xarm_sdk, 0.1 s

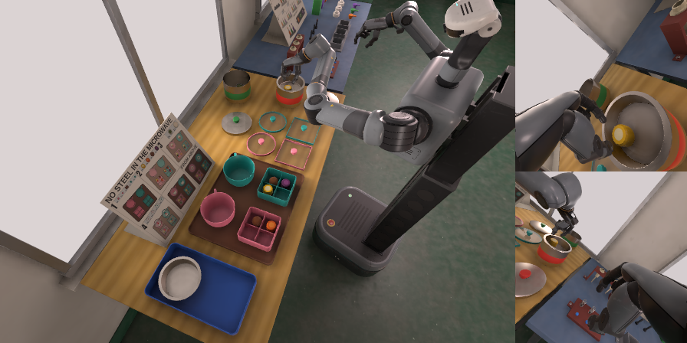R 468 -419 236, 24 8 -97, 91 34 25, 26, tips 17 17 123, 26 76 125, 6 43 74, -13 41 66. L 648 -58 154, -4 26 -97, -98 -19 -1, 19, tips 17 -22 124, 26 -70 125, 6 -44 74, -13 -40 67. Base. Camera 60 906 1026, 35 -43 -83, -78 -62 -1
right.set_servo_cartesian([467.9, -419.3, 236.3, 165.6, 0.5, 110.7])
right.set_gripper_position(229)
right.move_thumb(16.9, 17.3, 123.2)
right.move_index(26.2, 76.1, 125.0)
right.move_middle(5.6, 43.3, 74.4)
right.move_ring(-13.1, 40.6, 66.5)
left.set_servo_cartesian([647.7, -57.8, 153.8, -179.4, 14.9, -79.2])
left.set_gripper_position(164)
left.move_thumb(16.5, -21.9, 123.5)
left.move_index(25.7, -70.3, 124.7)
left.move_middle(5.6, -43.6, 74.4)
left.move_ring(-13.1, -40.3, 66.6)
base.move(0.0, 0.0, 0.0)

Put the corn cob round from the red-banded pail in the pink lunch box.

right.set_servo_cartesian([467.9, -418.9, 236.5, 165.6, 0.5, 110.7])
right.set_gripper_position(231)
right.move_thumb(17.0, 17.1, 123.2)
right.move_index(26.1, 76.2, 125.0)
right.move_middle(5.6, 43.4, 74.2)
right.move_ring(-13.2, 40.6, 66.6)
left.set_servo_cartesian([648.4, -56.7, 150.6, -179.5, 14.0, -79.5])
left.set_gripper_position(172)
left.move_thumb(16.6, -20.4, 123.5)
left.move_index(25.6, -71.9, 124.7)
left.move_middle(5.6, -43.6, 74.5)
left.move_ring(-13.3, -40.3, 65.8)
